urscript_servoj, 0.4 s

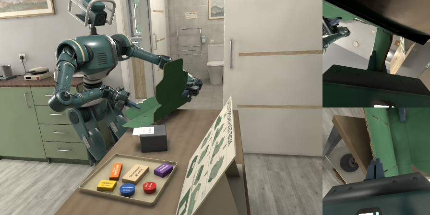R joints 40 48 -96 137 -23 -67 7, 349 -66 56, 77 40 -50, 56 -4 83, 3. L joints 63 30 -87 47 -7 74 -108, 554 93 106, -5 -100 -5, 99 -4 -10, 3. Torso joints 430. Base. Camera 1205 -1227 522, -49 81 -31, 87 50 -6
servoj([0.6996, 0.8409, -1.6765, 2.3943, -0.4026, -1.1724, 0.1177]) # right
rq_move(249) # right
servoj([1.1004, 0.5282, -1.5151, 0.8226, -0.1216, 1.2999, -1.8809]) # left
rq_move(249) # left
set_torso([0.430])
set_base([0.000, 0.000, 0.0000])

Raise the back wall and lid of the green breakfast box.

servoj([0.9728, 0.8517, -1.5357, 2.3331, 0.5239, -1.0762, -0.0367]) # right
rq_move(254) # right
servoj([1.0336, 0.5707, -1.4689, 0.9076, -0.1566, 1.2463, -2.0947]) # left
rq_move(254) # left
set_base([0.000, 0.000, -0.0001])
